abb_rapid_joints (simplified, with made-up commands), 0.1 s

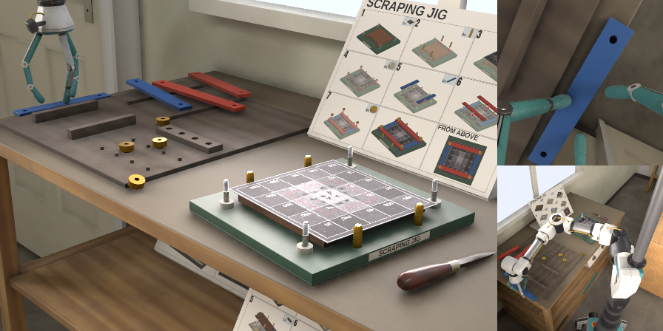R joints 90 24 -102 89 89 -80 9, 620 -67 20, -3 -4 -100, 55 84 -5, 57, tips 0 -20 200, 37 21 200, -37 22 199. Torso joints 372. Base. Camera -891 -947 508, 90 26 -36, 28 -96 0
MoveAbsJ [90.1,23.8,-102.3,89.1,89.3,-79.7,8.8], v10, fine, tool0;
g_MoveTo 57.1;
Set_thumb [0.0,-19.8,199.9];
Set_index [36.6,21.3,199.6];
Set_middle [-36.9,21.7,199.3];
Set_torso [371.7];
Set_base [0.0,0.0,0.0];

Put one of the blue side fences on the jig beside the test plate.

MoveAbsJ [90.1,23.7,-102.3,89.1,89.3,-79.7,8.7], v10, fine, tool0;
g_MoveTo 60.5;
Set_thumb [0.0,-25.8,199.9];
Set_index [36.5,21.4,199.6];
Set_middle [-36.7,21.4,199.3];
Set_base [0.0,-0.1,0.0];
